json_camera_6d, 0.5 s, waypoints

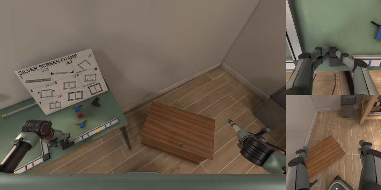R 485 185 656, 46 0 89, 63 71 -33, 126, tips 0 -75 146, 12 74 147, -12 74 147. L -453 261 766, -4 53 85, 90 -35 25, 15, tips 0 15 145, 12 -17 146, -12 -17 146. Base. Head 0 56. Camera 801, 0 -56 -83
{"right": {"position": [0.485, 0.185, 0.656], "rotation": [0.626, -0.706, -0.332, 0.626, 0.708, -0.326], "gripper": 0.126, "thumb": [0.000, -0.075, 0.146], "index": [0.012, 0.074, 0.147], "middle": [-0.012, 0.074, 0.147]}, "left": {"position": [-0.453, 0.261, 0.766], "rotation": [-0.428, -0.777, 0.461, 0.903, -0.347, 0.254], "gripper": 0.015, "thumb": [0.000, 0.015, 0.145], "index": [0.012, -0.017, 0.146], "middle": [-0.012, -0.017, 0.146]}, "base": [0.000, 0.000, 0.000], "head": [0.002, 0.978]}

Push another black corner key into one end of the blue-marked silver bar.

{"right": {"position": [0.485, 0.185, 0.656], "rotation": [0.626, -0.705, -0.332, 0.626, 0.709, -0.326], "gripper": 0.126, "thumb": [0.000, -0.075, 0.146], "index": [0.012, 0.074, 0.147], "middle": [-0.012, 0.074, 0.147]}, "left": {"position": [-0.453, 0.262, 0.766], "rotation": [-0.427, -0.777, 0.461, 0.903, -0.346, 0.254], "gripper": 0.001, "thumb": [0.000, 0.010, 0.143], "index": [0.012, -0.012, 0.145], "middle": [-0.012, -0.012, 0.144]}, "base": [0.000, 0.001, 0.000], "head": [-0.002, 0.977]}
